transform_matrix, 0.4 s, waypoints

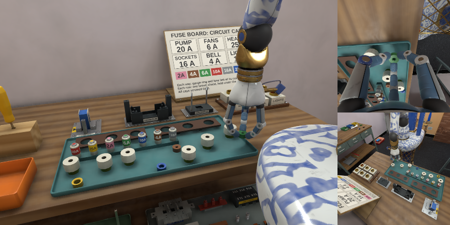R 361 68 54, 0 1 -100, -83 56 0, 18, tips 0 -16 146, 16 8 146, -14 9 146. Base. Camera -110 384 371, 88 -21 -43, -24 -97 -4
matrix: -0.555 -0.832 0.000 0.361 -0.832 0.555 0.006 0.068 -0.005 0.004 -1.000 0.054; gripper: 0.018; thumb: 0.000 -0.016 0.146; index: 0.016 0.008 0.146; middle: -0.014 0.009 0.146
base: 0.000 0.000 0.000

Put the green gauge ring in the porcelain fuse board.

matrix: -0.637 -0.771 -0.007 0.405 -0.771 0.637 0.002 0.036 0.002 0.007 -1.000 0.124; gripper: 0.004; thumb: 0.000 -0.005 0.141; index: 0.001 0.001 0.139; middle: 0.000 0.000 0.138
base: 0.000 -0.001 0.000
